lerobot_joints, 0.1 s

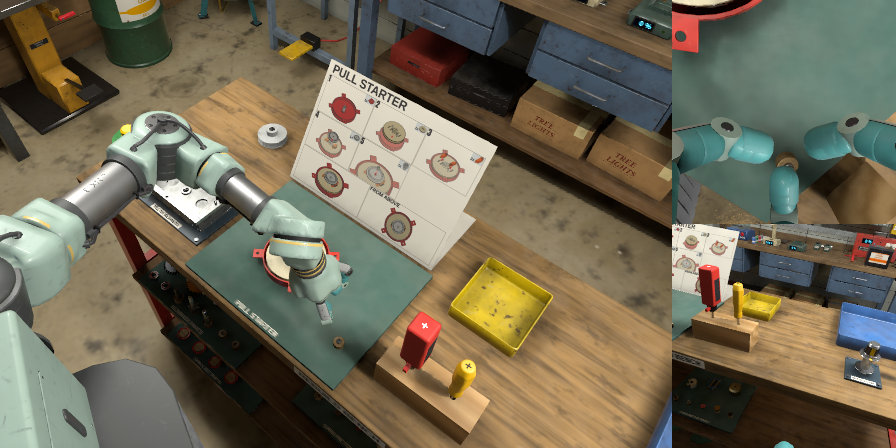R joints -23 36 67 126 -89 88 -131, 314 -410 311, 79 60 -12, 52 -76 -38, 142, tips 0 -82 147, 71 41 147, -71 41 147. L joints 76 46 -91 114 -145 95 52, 492 214 83, 23 0 -97, 96 18 23, 20, tips 0 22 133, 14 -8 133, -14 -8 133. Torso joints 450. Base. Camera 251 -227 950, 31 54 -78, 88 -47 3
{"right_j1.pos": -22.8, "right_j2.pos": 35.9, "right_j3.pos": 66.9, "right_j4.pos": 126.3, "right_j5.pos": -89.2, "right_j6.pos": 88.3, "right_j7.pos": -131.3, "right_grip.pos": 100, "right_thumb_x.pos": 0.0, "right_thumb_y.pos": -81.8, "right_thumb_z.pos": 146.7, "right_index_x.pos": 70.7, "right_index_y.pos": 40.8, "right_index_z.pos": 146.7, "right_middle_x.pos": -70.7, "right_middle_y.pos": 40.8, "right_middle_z.pos": 146.7, "left_j1.pos": 76.1, "left_j2.pos": 46.2, "left_j3.pos": -90.7, "left_j4.pos": 113.8, "left_j5.pos": -144.6, "left_j6.pos": 95.1, "left_j7.pos": 52.2, "left_grip.pos": 14, "left_thumb_x.pos": 0.0, "left_thumb_y.pos": 22.0, "left_thumb_z.pos": 132.7, "left_index_x.pos": 14.0, "left_index_y.pos": -7.8, "left_index_z.pos": 132.8, "left_middle_x.pos": -14.2, "left_middle_y.pos": -8.2, "left_middle_z.pos": 132.8, "t1.pos": 450.2, "forward.pos": 0.0, "left.pos": 0.0, "turn_left.pos": 0.0}

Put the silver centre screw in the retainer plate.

{"right_j1.pos": -22.8, "right_j2.pos": 35.9, "right_j3.pos": 66.9, "right_j4.pos": 126.3, "right_j5.pos": -89.1, "right_j6.pos": 88.3, "right_j7.pos": -131.3, "right_grip.pos": 100, "right_thumb_x.pos": 0.0, "right_thumb_y.pos": -81.8, "right_thumb_z.pos": 146.7, "right_index_x.pos": 70.7, "right_index_y.pos": 40.8, "right_index_z.pos": 146.8, "right_middle_x.pos": -70.7, "right_middle_y.pos": 40.8, "right_middle_z.pos": 146.8, "left_j1.pos": 75.1, "left_j2.pos": 42.6, "left_j3.pos": -90.2, "left_j4.pos": 111.2, "left_j5.pos": -143.4, "left_j6.pos": 96.7, "left_j7.pos": 54.5, "left_grip.pos": 12, "left_thumb_x.pos": 0.0, "left_thumb_y.pos": 17.0, "left_thumb_z.pos": 132.7, "left_index_x.pos": 14.2, "left_index_y.pos": -8.0, "left_index_z.pos": 132.0, "left_middle_x.pos": -13.8, "left_middle_y.pos": -8.2, "left_middle_z.pos": 132.0, "t1.pos": 450.2, "forward.pos": 0.0, "left.pos": 0.1, "turn_left.pos": 0.0}
